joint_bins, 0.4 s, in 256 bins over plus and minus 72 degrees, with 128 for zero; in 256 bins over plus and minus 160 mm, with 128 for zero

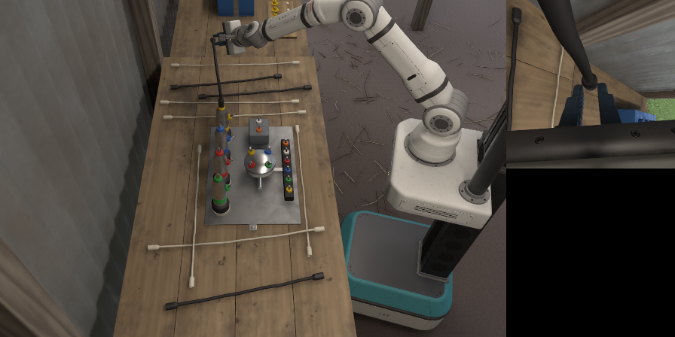R joints 11 46 80 -112 14 47, 858 -210 1058, 78 -38 -49, 29 -47 83, 17. Torso joints 531. Base. Camera 337 1122 2057, 18 -61 -77, -96 -28 0

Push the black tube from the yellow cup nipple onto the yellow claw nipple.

117 118 142 178 137 90 1 128 128 128 128
